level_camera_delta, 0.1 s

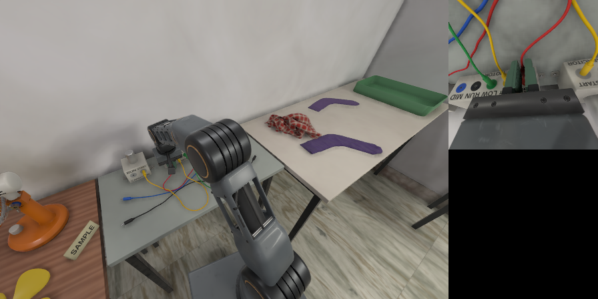R -224 543 490, -6 99 9, -85 0 -53, 10. Base. Camera 589, 0 68 73, 100 0 0

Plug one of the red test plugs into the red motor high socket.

R493500511502500502490 B500500500
